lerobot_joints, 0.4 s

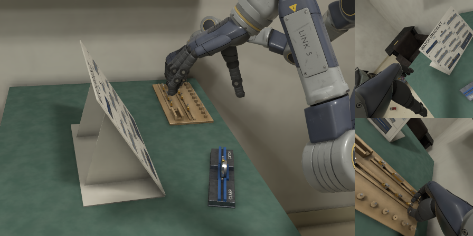R joints 53 52 -48 53 54 -58 -46, 613 -448 34, 7 -16 -98, 93 37 0, 7, tips 15 31 125, 15 62 125, 6 43 75, -10 40 66, -21 39 59. L joints 60 71 -35 111 62 -115 23, 437 320 342, 0 0 -100, -100 0 0, 96, tips 15 12 123, 21 -106 124, 4 -106 125, -13 -107 122, -28 -104 102. Torso joints 589. Base. Camera 370 1132 676, 13 -89 -44, -99 -16 3
{"right_j1.pos": 52.6, "right_j2.pos": 51.7, "right_j3.pos": -48.3, "right_j4.pos": 52.8, "right_j5.pos": 53.8, "right_j6.pos": -58.0, "right_j7.pos": -46.0, "right_grip.pos": 7, "right_thumb_x.pos": 15.3, "right_thumb_y.pos": 31.2, "right_thumb_z.pos": 124.5, "right_index_x.pos": 15.4, "right_index_y.pos": 62.3, "right_index_z.pos": 125.1, "right_middle_x.pos": 6.3, "right_middle_y.pos": 43.4, "right_middle_z.pos": 74.7, "right_ring_x.pos": -9.7, "right_ring_y.pos": 39.7, "right_ring_z.pos": 65.6, "right_little_x.pos": -21.3, "right_little_y.pos": 38.9, "right_little_z.pos": 59.2, "left_j1.pos": 59.9, "left_j2.pos": 71.1, "left_j3.pos": -35.0, "left_j4.pos": 111.5, "left_j5.pos": 62.5, "left_j6.pos": -114.7, "left_j7.pos": 23.0, "left_grip.pos": 100, "left_thumb_x.pos": 15.0, "left_thumb_y.pos": 12.0, "left_thumb_z.pos": 123.1, "left_index_x.pos": 21.1, "left_index_y.pos": -105.7, "left_index_z.pos": 124.2, "left_middle_x.pos": 4.0, "left_middle_y.pos": -106.2, "left_middle_z.pos": 125.3, "left_ring_x.pos": -12.5, "left_ring_y.pos": -106.9, "left_ring_z.pos": 121.5, "left_little_x.pos": -28.1, "left_little_y.pos": -104.4, "left_little_z.pos": 102.2, "t1.pos": 589.4, "forward.pos": 0.0, "left.pos": 0.0, "turn_left.pos": 0.0}

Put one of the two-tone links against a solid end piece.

{"right_j1.pos": 52.5, "right_j2.pos": 51.6, "right_j3.pos": -48.2, "right_j4.pos": 52.8, "right_j5.pos": 53.7, "right_j6.pos": -57.8, "right_j7.pos": -46.0, "right_grip.pos": 0, "right_thumb_x.pos": 15.3, "right_thumb_y.pos": 37.2, "right_thumb_z.pos": 124.5, "right_index_x.pos": 15.4, "right_index_y.pos": 58.3, "right_index_z.pos": 125.1, "right_middle_x.pos": 6.3, "right_middle_y.pos": 43.4, "right_middle_z.pos": 74.8, "right_ring_x.pos": -9.8, "right_ring_y.pos": 39.7, "right_ring_z.pos": 65.7, "right_little_x.pos": -21.1, "right_little_y.pos": 38.9, "right_little_z.pos": 59.3, "left_j1.pos": 59.9, "left_j2.pos": 71.1, "left_j3.pos": -35.0, "left_j4.pos": 111.5, "left_j5.pos": 62.5, "left_j6.pos": -114.7, "left_j7.pos": 23.0, "left_grip.pos": 100, "left_thumb_x.pos": 15.0, "left_thumb_y.pos": 12.0, "left_thumb_z.pos": 123.1, "left_index_x.pos": 21.1, "left_index_y.pos": -105.7, "left_index_z.pos": 124.2, "left_middle_x.pos": 4.0, "left_middle_y.pos": -106.2, "left_middle_z.pos": 125.3, "left_ring_x.pos": -12.6, "left_ring_y.pos": -106.9, "left_ring_z.pos": 121.5, "left_little_x.pos": -28.2, "left_little_y.pos": -104.4, "left_little_z.pos": 102.2, "t1.pos": 589.4, "forward.pos": 0.1, "left.pos": 0.0, "turn_left.pos": 0.0}
